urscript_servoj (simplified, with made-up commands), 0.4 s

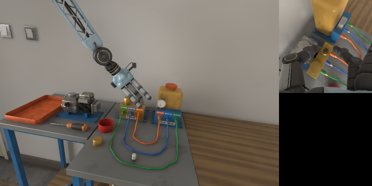R joints -3 53 -26 101 30 -8 94, 841 -322 158, 49 -48 -73, -67 -74 3, 44, tips 0 -35 176, 30 125 157, 0 33 178, -30 125 156. Torso joints 627. Camera 166 -672 457, 84 42 -35, 48 -88 8
servoj([-0.0530, 0.9247, -0.4589, 1.7628, 0.5165, -0.1419, 1.6466])
rq_move(181)
set_thumb([0.000, -0.035, 0.176])
set_index([0.030, 0.125, 0.157])
set_middle([0.000, 0.033, 0.178])
set_ring([-0.030, 0.125, 0.156])
set_torso([0.627])

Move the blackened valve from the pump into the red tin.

servoj([-0.0491, 0.9521, -0.4544, 1.7545, 0.5273, -0.1493, 1.6497])
rq_move(197)
set_thumb([0.000, -0.031, 0.176])
set_middle([0.000, 0.028, 0.178])
